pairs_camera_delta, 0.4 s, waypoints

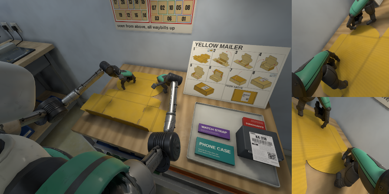R 104 -61 876, 8 53 84, -35 -78 52, 29, tips 14 16 107, 16 77 107, 6 43 74, -10 40 66, -21 39 59. L -111 -81 901, 9 67 74, -72 56 -42, 48, tips 12 -4 123, 14 -90 124, 6 -43 75, -10 -40 66, -22 -39 59. Base. Camera 1392, -9 -67 -73

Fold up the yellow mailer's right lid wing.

R: position x=-7 y=-12 z=-6 rotation rx=+9.2 ry=-3.3 rz=+1.7 grip=-1 thumb thumb_x=+5 thumb_y=+1 thumb_z=-1 middle middle_x=+0 middle_y=+0 middle_z=+0 ring ring_x=+0 ring_y=+0 ring_z=-1 little little_x=+0 little_y=+0 little_z=+0 | L: position x=-1 y=+13 z=+15 rotation rx=-0.1 ry=+0.3 rz=+0.2 grip=-15 thumb thumb_x=+1 thumb_y=-3 thumb_z=+1 index index_x=+0 index_y=+2 index_z=+1 middle middle_x=+0 middle_y=+0 middle_z=+0 ring ring_x=+0 ring_y=+0 ring_z=+0 little little_x=+0 little_y=+0 little_z=+0 | base forward=+0 left=+1 turn_left=+0.0
